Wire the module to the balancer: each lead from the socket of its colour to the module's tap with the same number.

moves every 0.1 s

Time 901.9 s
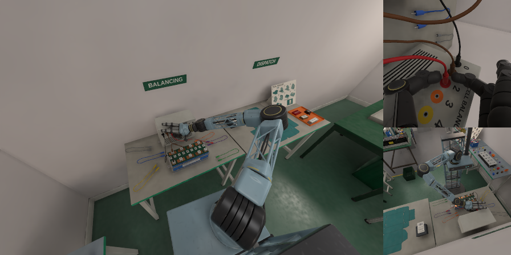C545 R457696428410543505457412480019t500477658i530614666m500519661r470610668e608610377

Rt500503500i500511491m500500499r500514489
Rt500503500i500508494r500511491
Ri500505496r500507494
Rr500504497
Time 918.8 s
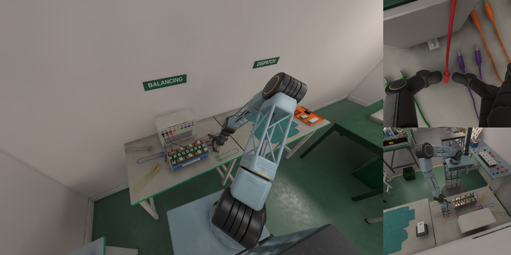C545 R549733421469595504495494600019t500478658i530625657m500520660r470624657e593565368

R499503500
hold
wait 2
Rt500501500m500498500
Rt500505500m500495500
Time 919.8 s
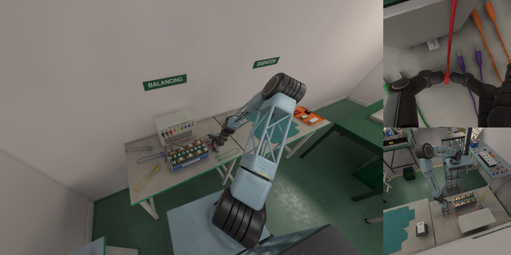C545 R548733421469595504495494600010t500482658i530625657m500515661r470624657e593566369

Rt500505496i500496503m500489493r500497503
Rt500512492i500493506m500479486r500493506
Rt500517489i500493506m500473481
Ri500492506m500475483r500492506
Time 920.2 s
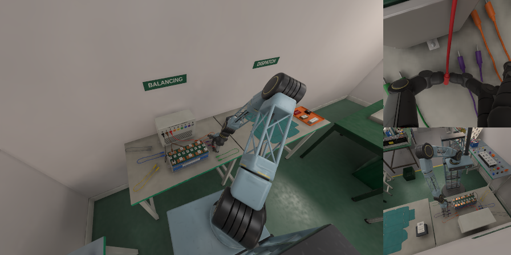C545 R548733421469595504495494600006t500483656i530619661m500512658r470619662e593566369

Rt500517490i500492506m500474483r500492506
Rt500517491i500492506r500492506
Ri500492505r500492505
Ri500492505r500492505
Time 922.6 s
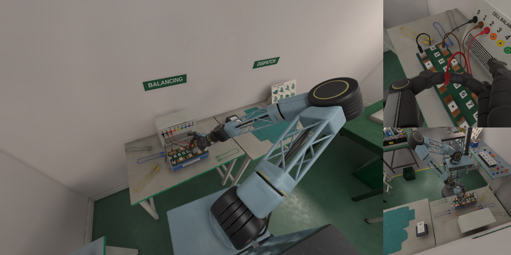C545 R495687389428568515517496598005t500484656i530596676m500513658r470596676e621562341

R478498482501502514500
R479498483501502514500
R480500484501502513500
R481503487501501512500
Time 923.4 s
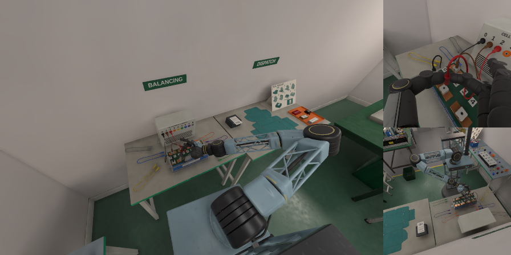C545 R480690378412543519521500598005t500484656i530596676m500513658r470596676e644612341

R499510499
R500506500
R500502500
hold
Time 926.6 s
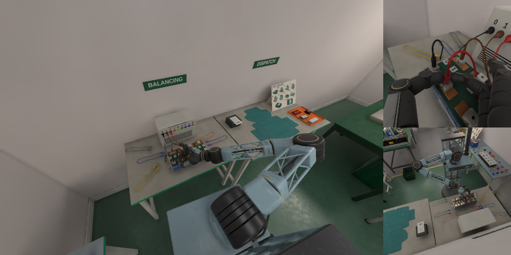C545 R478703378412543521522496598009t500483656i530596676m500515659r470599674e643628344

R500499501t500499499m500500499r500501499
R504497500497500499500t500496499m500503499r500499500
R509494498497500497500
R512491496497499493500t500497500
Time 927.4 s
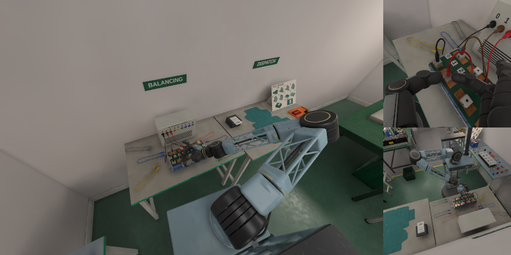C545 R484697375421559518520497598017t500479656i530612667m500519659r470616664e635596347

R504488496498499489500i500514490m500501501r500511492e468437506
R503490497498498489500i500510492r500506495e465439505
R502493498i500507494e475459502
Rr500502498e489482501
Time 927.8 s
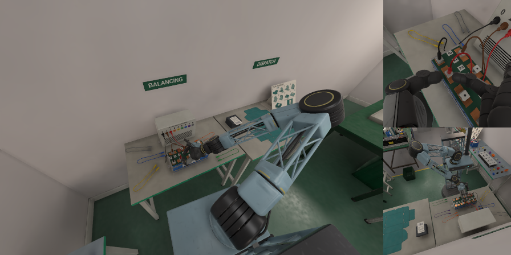C545 R486694374428568515518497598019t500478658i530623658m500520660r470624658e624574349

hold
hold
Rr500502498
Rr500503497
hold
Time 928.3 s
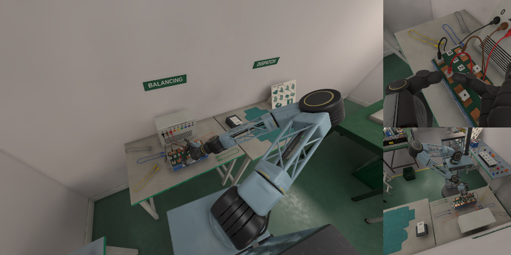C545 R486694374428568515518497598019t500478658i530625657m500520660r470622659e623573349

hold
R500501500
R500502499498501499500
R501503499497501499500
R501504499495502500500
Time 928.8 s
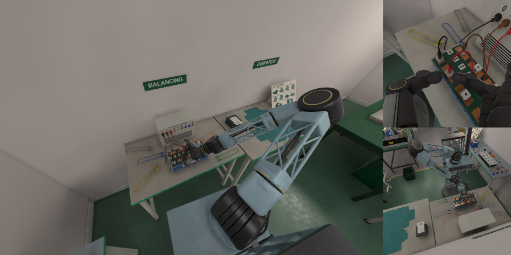C545 R486695373429569514519500598019t500478658i530625657m500520660r470622659e622572349

R501505499494502500500
R501506499493503500500
R501507500492504499500
R503509500490504500500
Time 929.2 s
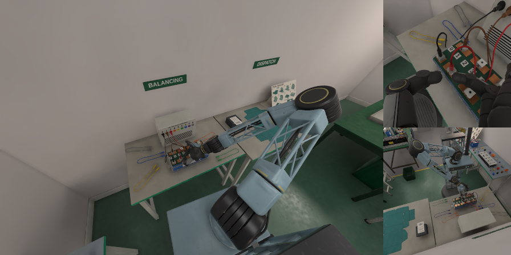C545 R487697373430570510524510597019t500478658i530625657m500520660r470622659e620571351

R504509500488505500500
R504509500487505499500
R505509500487506498500
R506509501486507498500
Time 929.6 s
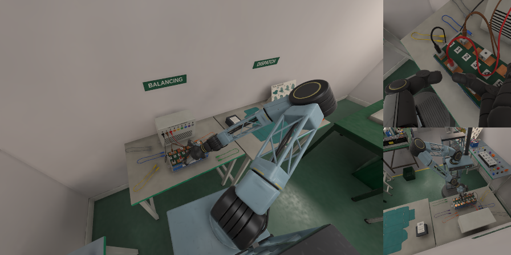C545 R488700373431572503530525592019t500478658i530625657m500520660r470624657e614567354

R508511501484509498500r500502498e481488507
R510515502480511499500r500498502e482493509
R512518503475514500500r500497502e483497511
R514519504470517502500r500497503e485502513
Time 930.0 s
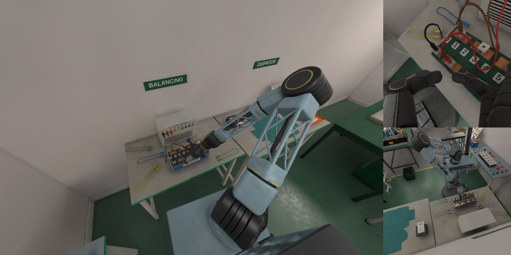C545 R490700375438579501539528588019t500478658i530625657m500520660r470626655e603556356

R501501502500500500500r500496503e502501500 B500500500
R501501500501499503500r500496503e513510499
Rr500504496e522519502
R501502501489507506500r500505496
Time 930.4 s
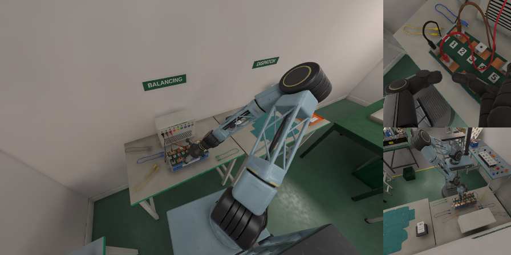C545 R490700375440580503536524590019t500478658i530625657m500520660r470620661e598553355

R498500499
Rr500504496
R503500505496502500500r500501499
R509498513496503497500r500502497
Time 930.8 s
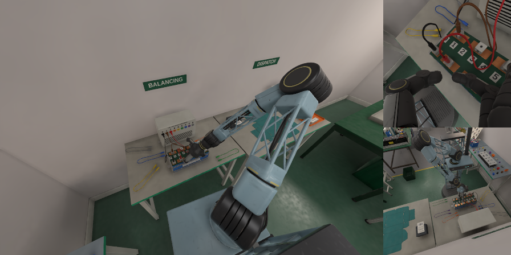C545 R490700376440580502539527588019t500478658i530625657m500520660r470624658e598553355

R516496524496505493500r500502498e462467494
R522493533495506489500e449460491
R526492541495507486500r500501500e441460491
R530493547495507484500r500499501e441468494
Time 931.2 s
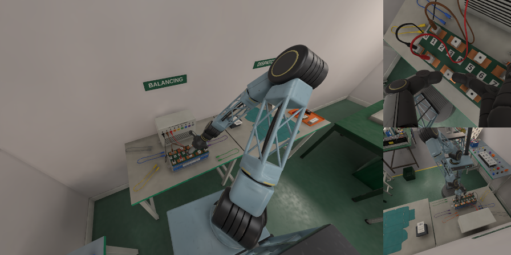C545 R500698389452588501550526582019t500478658i530625657m500520660r470626655e582539352

R533494551495508483500e446477499
R534496552496509483500e457488504
R534500552497509484500e461496509
R535503553497509484500e460502515
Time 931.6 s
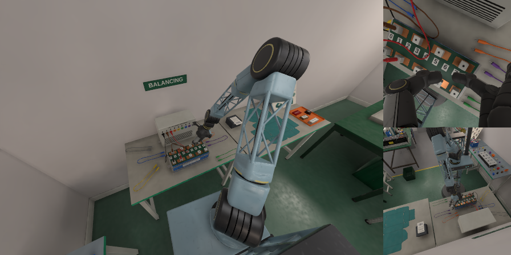C545 R514697409472596500565519574019t500478658i530625657m500520660r470625657e565534353

R536505554497510484500e459507519
R536508555498510485500
R536510555499510486500
R537512555499510486500
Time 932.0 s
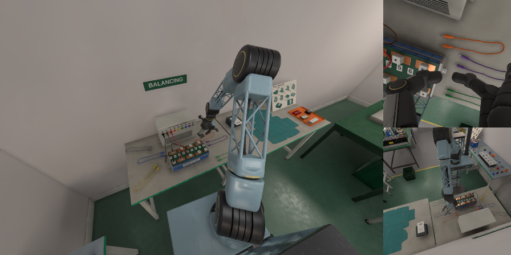C545 R530700431490599498578509562019t500478658i530625657m500520660r470625657e553539362

R536514555500509487500
R535517554500509489500
R536519554501509490500
R536522553501510491500e491541531
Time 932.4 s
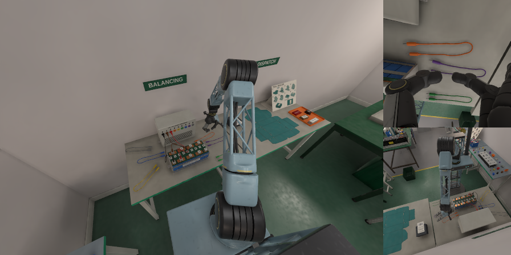C545 R545707453504600497586498551019t500478658i530625657m500520660r470625657e545552374

R533525550501509492500e494543530
R529528543501508493500e496544528
R523529534502506495500
R514525522502503496500
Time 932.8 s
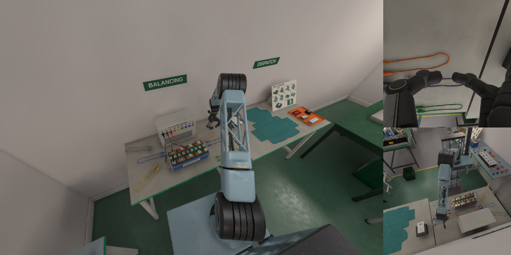C545 R556718468511599496591492541019t500478658i530625657m500520660r470625657e545569385

R507519513502501498500
R502510505
hold
hold
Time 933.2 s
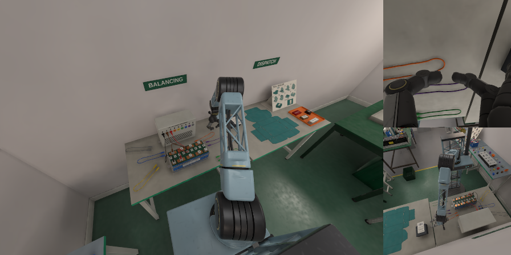C545 R557721470512599497591490541019t500478658i530625657m500520660r470625657e544575388

R499500500
hold
hold
R500507499t500502500m500498500
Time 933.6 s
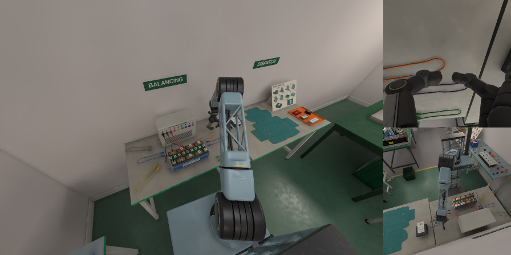C545 R557721471512599497591490541019t500478658i530625657m500520660r470625657e544574388

R500516499500499500500t500502499m500497499r500499501
R500526498500498500500t500506497i500495504m500491496r500495505
R501529498500497500500t500500499i500501500m500499500r500500501
R500525498t500503499i500498502m500495498r500497502
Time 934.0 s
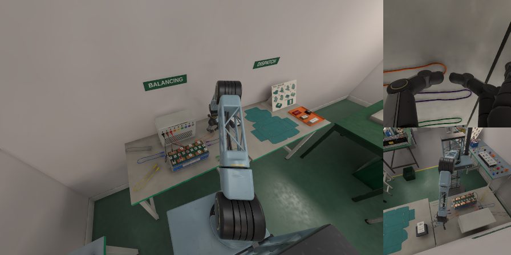C545 R558731470512599497589490544011t500481657i530623658m500515658r470623658e544580390

R500519498t500499501i500503498m500503502r500502498
R500512499t500500501r500503497
R500508499r500503497
R500504500r500505496
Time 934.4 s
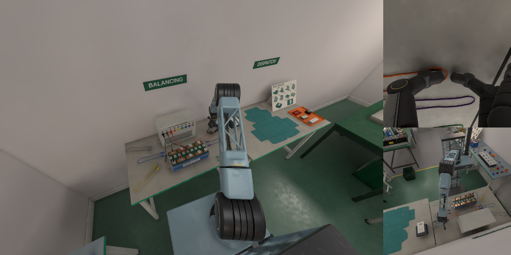C545 R557736470512599498589490544013t500481657i530625657m500517660r470620661e544584392

hold
hold
hold
Rt500503500m500497500r500502498
Rt500505500m500495500
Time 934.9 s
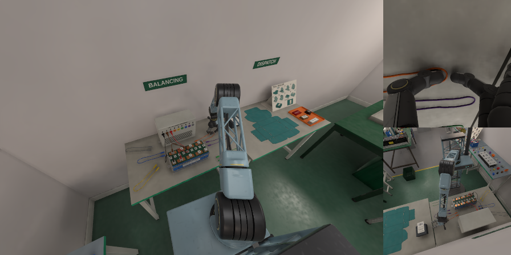C545 R558736470512599498589490544011t500482657i530625657m500516660r470623658e544584392

hold
Rt500504500m500495500r500502498
Rt500503500m500495500
Rt500503500m500495500
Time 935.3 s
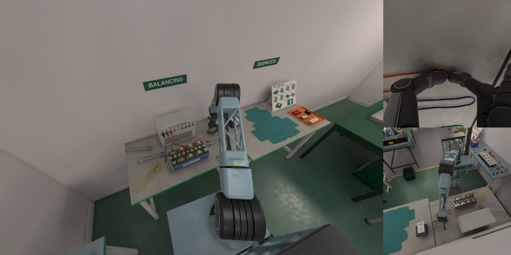C545 R558736470512599498589490544000t500486658i530625657m500510660r470622659e544584392

Rt500504500m500496500
Rt500504500
Rt500504500m500495500
Rt500504500m500494500
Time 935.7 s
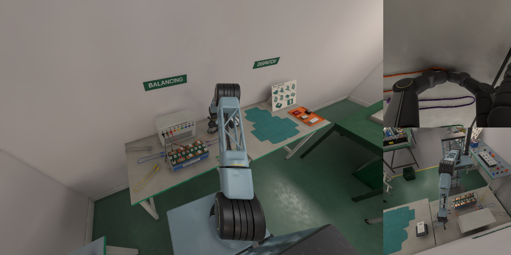C545 R558736470512599498589490544000t500489659i530625657m500508661r470622659e544584392

Rt500503498i500499501m500494497r500502498
Rt500511493i500496503m500483488r500499501
Rt500518488i500493506m500473479r500496504
Rt500520486i500493506m500470476r500493506
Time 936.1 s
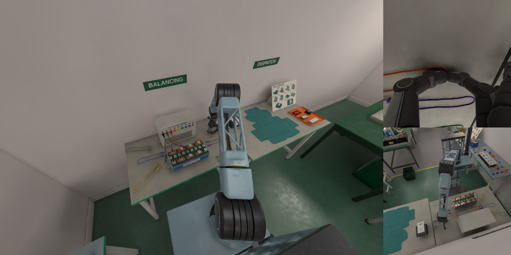C545 R558736470512599498589490544000t500490659i530620661m500508661r470619662e544584392

R501500501i500492506r500491507
R505498503i500492506r500492506
R510496506i500492506m500469475r500494504
R515494510i500492505r500496503
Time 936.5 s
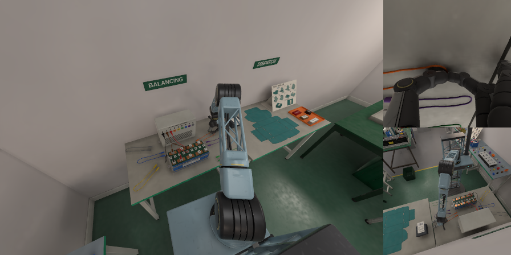C545 R560735471512599498589490544000t500490659i530611668m500508662r470610669e545584392

R517496512i500492505r500496503
R517499512i500493504r500496503
R514502510i500493504r500499501
R510502507i500494503
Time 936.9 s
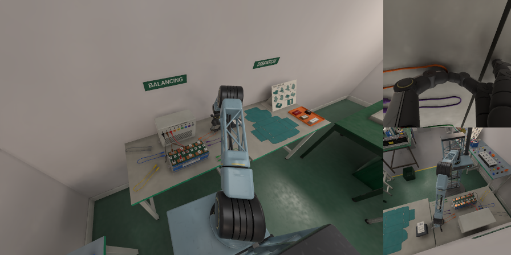C545 R566735476512599497589490544000t500490659i530602673m500508662r470607671e549588393

R506502503i500495502
Ri500496502
Ri500496502
Ri500496502
hold
Ri500498501m500469476
Rt500512490i500505497m500478483r500504497
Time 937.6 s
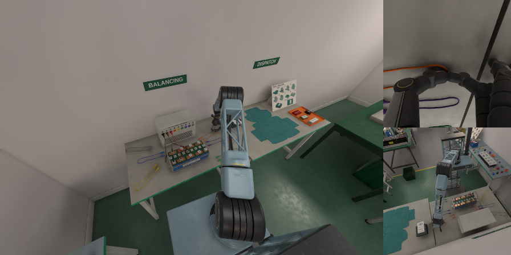C545 R567735476512599498589490544000t500490659i530598675m500508662r470608670e549589393

Rt500499496i500513493m500497493r500508494
Rt500489499i500523485m500510498r500515489
Rt500488500i500522484m500513499r500514489
Rt500488502i500514489m500513502
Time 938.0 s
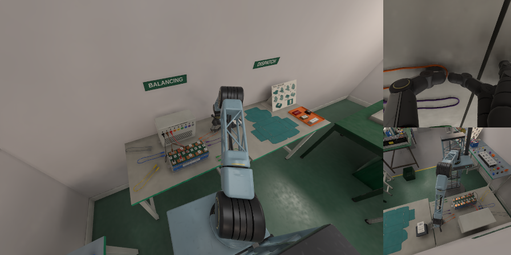C545 R567735476512599498589490544008t500483657i530618663m500514659r470620661e550589393

Rt500495500i500507494m500506501
Rt500498500
hold
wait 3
R500499500
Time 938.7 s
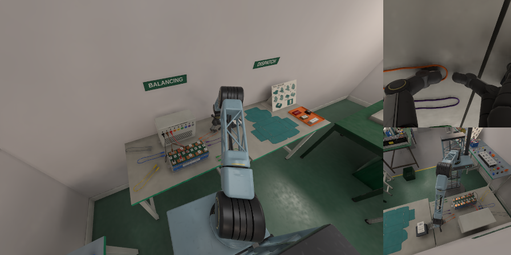C545 R567735476512599498589490544020t500477658i530624657m500520660r470624657e550589393

R499495500
R498490499500501500500
R493485496501506500500
R487483492501513500500
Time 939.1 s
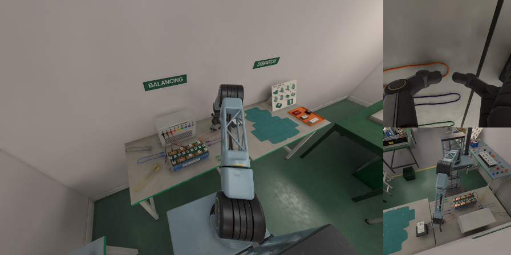C545 R566731475512599498592490539020t500477658i530624657m500520660r470624657e548586392

R477483486501521501500e484479493
R469484482501527502500e480478492
R465486478500532503500e478479492
R463488478498535504500e477483493
